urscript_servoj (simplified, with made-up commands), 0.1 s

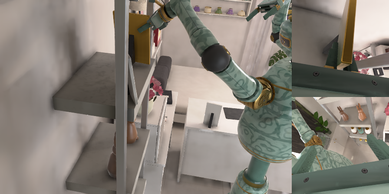R joints 100 24 -26 103 -103 115 -3, 279 -50 1869, 4 84 -55, 91 -25 -32, 110. L joints -1 127 26 89 -110 84 31, 455 512 1837, 70 37 -61, 57 -81 17, 12. Torso joints 766. Camera -488 1151 2177, 69 -50 -52, -56 -83 5
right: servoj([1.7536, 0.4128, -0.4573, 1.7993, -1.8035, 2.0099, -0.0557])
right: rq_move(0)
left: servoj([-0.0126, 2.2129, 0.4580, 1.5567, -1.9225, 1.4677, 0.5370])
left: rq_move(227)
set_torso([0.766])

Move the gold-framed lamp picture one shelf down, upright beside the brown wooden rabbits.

right: servoj([1.7537, 0.4136, -0.4558, 1.8016, -1.8028, 2.0102, -0.0538])
left: servoj([0.0119, 2.2117, 0.4518, 1.5795, -1.9288, 1.4791, 0.5445])
left: rq_move(255)
